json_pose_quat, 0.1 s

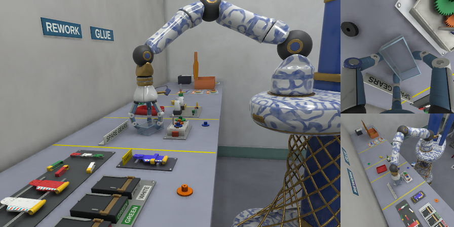R 579 -146 27, 0 0 -100, 36 93 0, 65, tips 0 -40 145, 39 23 146, -33 17 144. Base. Camera 746 699 282, -28 -93 -25, -95 30 -4
{"arm": {"position": [0.579, -0.146, 0.027], "rotation": [0.002, 0.184, 0.983, 0.000], "gripper": 0.065, "thumb": [0.000, -0.040, 0.145], "index": [0.039, 0.023, 0.146], "middle": [-0.033, 0.017, 0.144]}, "base": [0.000, 0.000, 0.000]}

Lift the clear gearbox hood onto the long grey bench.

{"arm": {"position": [0.579, -0.146, 0.028], "gripper": 0.072, "thumb": [0.000, -0.044, 0.147], "index": [0.042, 0.024, 0.147], "middle": [-0.036, 0.018, 0.147]}}
